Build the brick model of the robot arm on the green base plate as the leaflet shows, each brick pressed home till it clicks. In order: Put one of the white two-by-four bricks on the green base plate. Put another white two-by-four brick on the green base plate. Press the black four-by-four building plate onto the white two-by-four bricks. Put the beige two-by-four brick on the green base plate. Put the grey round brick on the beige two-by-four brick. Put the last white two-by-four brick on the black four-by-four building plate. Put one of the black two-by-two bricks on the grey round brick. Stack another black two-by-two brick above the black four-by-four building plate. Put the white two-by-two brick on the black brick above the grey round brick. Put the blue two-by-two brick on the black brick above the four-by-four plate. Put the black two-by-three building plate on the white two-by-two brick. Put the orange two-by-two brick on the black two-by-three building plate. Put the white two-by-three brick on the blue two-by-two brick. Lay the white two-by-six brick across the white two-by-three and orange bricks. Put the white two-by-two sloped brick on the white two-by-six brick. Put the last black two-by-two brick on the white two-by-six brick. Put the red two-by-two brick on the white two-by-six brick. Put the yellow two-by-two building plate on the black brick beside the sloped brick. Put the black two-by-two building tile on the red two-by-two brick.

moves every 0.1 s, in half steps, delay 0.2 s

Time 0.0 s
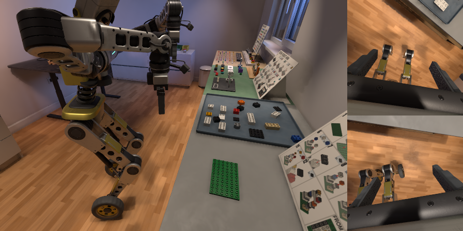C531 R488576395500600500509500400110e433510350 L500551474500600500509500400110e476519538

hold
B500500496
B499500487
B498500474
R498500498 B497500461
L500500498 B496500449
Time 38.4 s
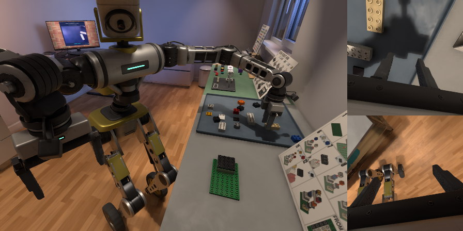C531 R447576313500600500429500429110e376511327 L612613421499600500483500402048e567547476

L571522559500496498500
L544528537
L520530516
L506520501
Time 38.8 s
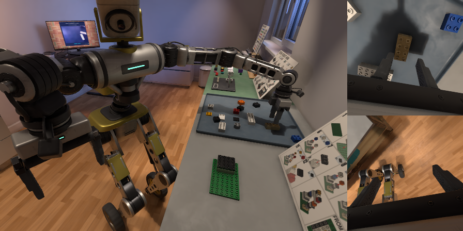C531 R447576313500600500429500429110e376511327 L626617434500600500485500401048e567549473

L502508500500498500500
L500500500
hold
hold
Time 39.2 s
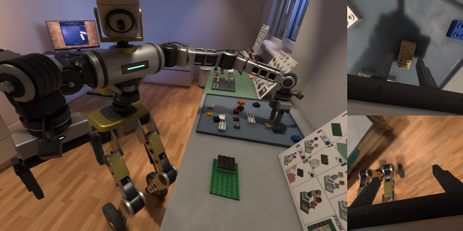C531 R447576313500600500429500429110e376511327 L627619434500600500486500401048e567551472

hold
L500518498
L500534498500502500500
L498534498
L500522500
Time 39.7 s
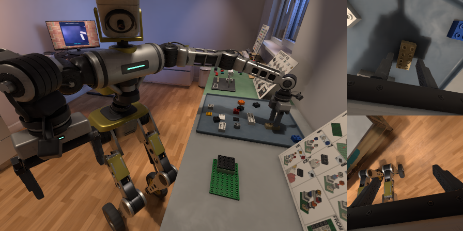C531 R447576313500600500429500429110e376510327 L627623434500600500486500401048e567552471

L500510500
hold
hold
L500500500500500500471
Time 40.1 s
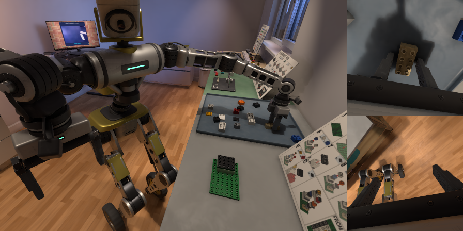C531 R447576313500600500429500429110e376510327 L627626434500600500485500401048e567553470

hold
hold
hold
L500498500
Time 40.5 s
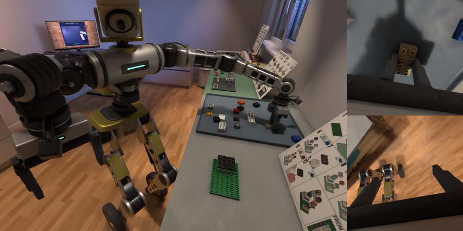C531 R447576313500600500429500429110e376510327 L627626434500600500485500401031e567553470

L500484500
L500470500e503480506
L500458500
L500454500
L500470500
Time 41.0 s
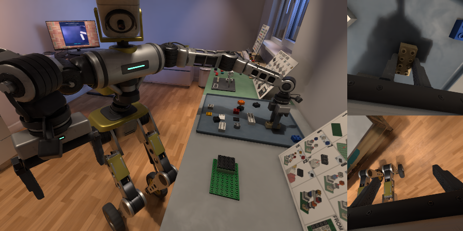C531 R447576313500600500429500429110e376511327 L627621434500600500485500401031e567550472

L500490502
hold
hold
L489484489
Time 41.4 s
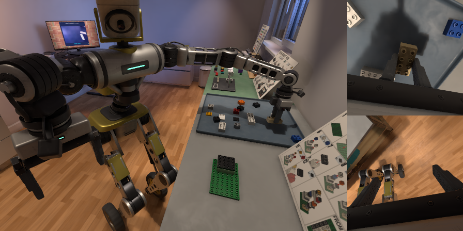C531 R447576313500600500429500429110e376511327 L627616434500600500485500401031e567549472

L475468475
L454470451500502500500
L436488431500504500500
L427498423500504500500
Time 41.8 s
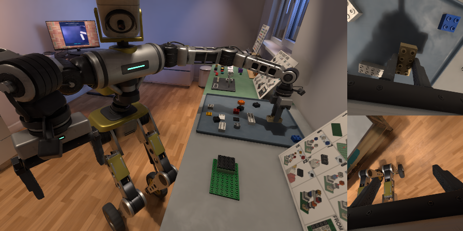C531 R447576313500600500429500429110e376511327 L622612428500600500485500401031e567547474

L425502422e504494483
L425502422500504502500
L425502420
L423504422500504500500
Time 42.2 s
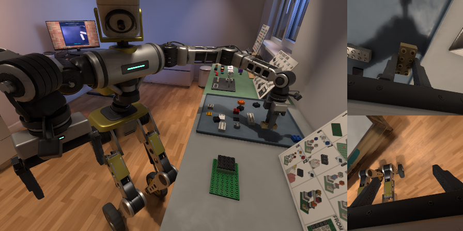C531 R447576313500600500429500429110e376510327 L606611411500600500482500402031e568546472

L423504422
L425504422500504500500e503496451
L425502420
L425502420498504502500
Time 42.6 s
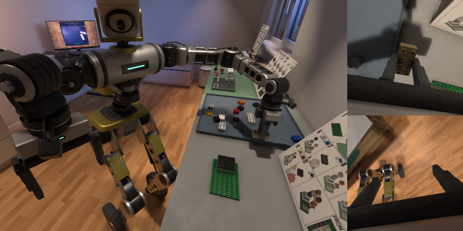C531 R447576313500600500429500429110e376511327 L590612394500600500479501402031e569546462

L425502420
L427504421500504500500
L425504422
L425504422500504500500e482502426
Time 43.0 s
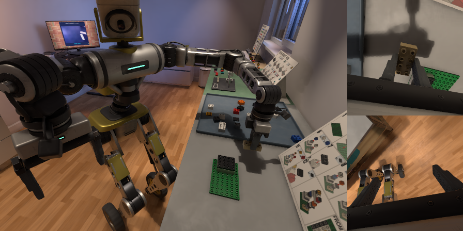C531 R447576313500600500429500429110e376511327 L574613377500600500477500403031e568548448

L425502422e477498422
L427502421498504500500e471502419
L427502421e465506423
L430502427e462504426
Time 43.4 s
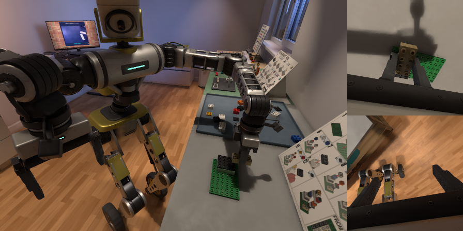C531 R447576313500600500429500429110e376511327 L558614360500600501475501403031e563548431

L437508437500502500500
L459520454500504500500
L477534474
L491538491
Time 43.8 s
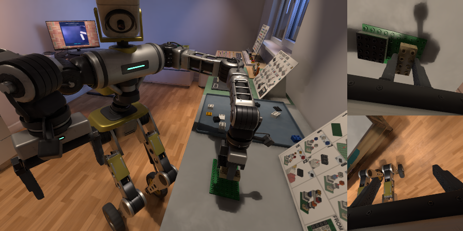C531 R446576313500600500429500429110e376510327 L545616346500600501473501404031e555550416

L498532498
L502520500
hold
hold
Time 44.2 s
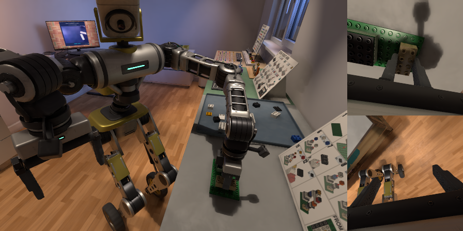C531 R447576313500600500429500429110e376511327 L544622345500600500472500404031e553554415

hold
L500504500
L500510500
L500510500
L500508500
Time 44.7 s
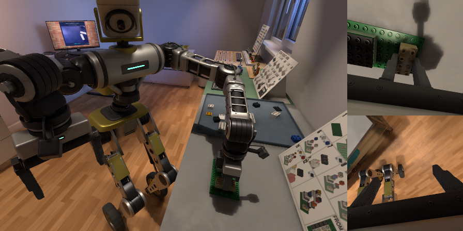C531 R447576313500600500429500429110e376511327 L544623345500600500472500404031e553554415

L500514500
L500520500
L500524500
L500530502
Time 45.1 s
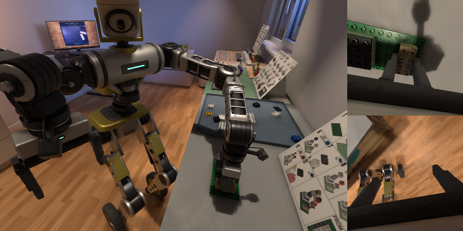C531 R446576313500600500429500429110e376510327 L544625345500600500472500404031e552555415

hold
hold
L500512500
L500502500
L500500500
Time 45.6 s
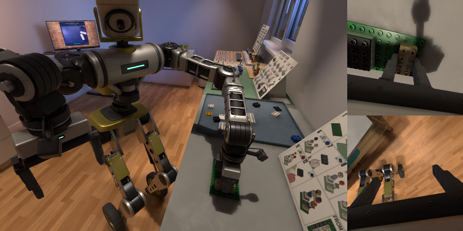C531 R446576313500600500429500429110e376511327 L544625345500600500472500404031e552556415

L500500500500500500515
L500500500500500500512
hold
hold
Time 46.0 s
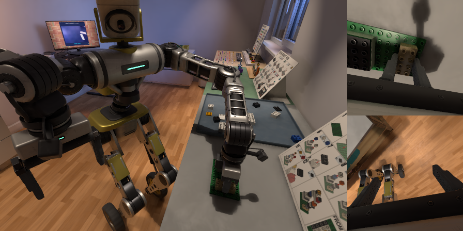C531 R447576313500600500429500429110e376511327 L544625345500600500472500404046e553556415

hold
hold
L500476502
L503454508e513468511
L513450529
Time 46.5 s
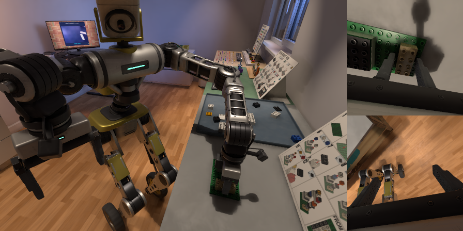C531 R447576313500600500429500429110e376511327 L544624345500600500472500404043e553555415

L524462556500500500505
L535478579
L540490590500498502500
L543496596
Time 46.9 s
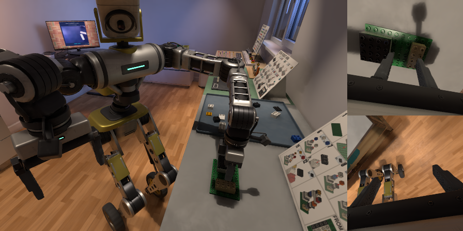C531 R447576313500600500429500429110e376511327 L548615356500600499472500404048e561549426

L543498596e530492591
L541500596502500500500e522490592
L543498596e516488593
L543498598502498500500
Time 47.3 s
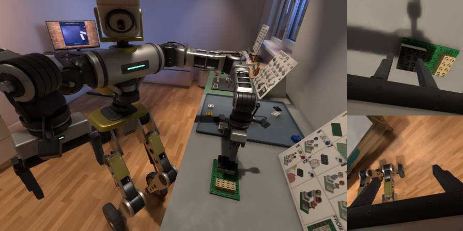C531 R447576313500600500429500429110e376510326 L557614376500600499473499404048e567548447

L543498598
L543496596
L543498596
L543498596500498500500
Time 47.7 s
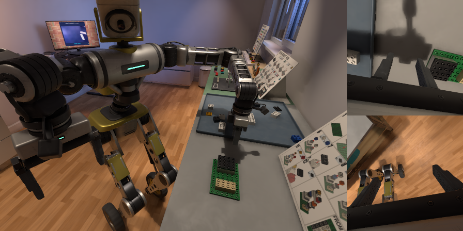C531 R447576313500600500429500429110e376511327 L566614398500600500474500403048e568547469

L543498596
L543498596
L541500596
L538510588502498500500
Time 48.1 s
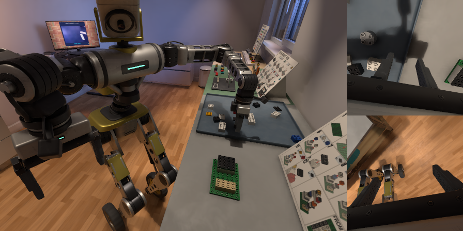C531 R447576313500600500429500429110e376511327 L576613418500600499475499403048e563546489

L532520575
L521528546
L510528519
L502518504
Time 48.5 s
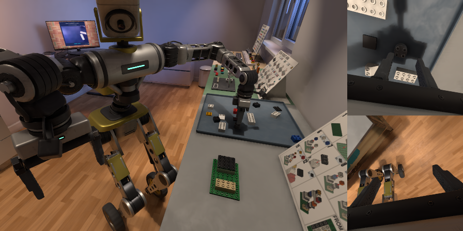C531 R447576313500600500429500429110e376511327 L582617434500600500476500403048e557546500

hold
L500500500
hold
L500502500
L500518500
L500534500
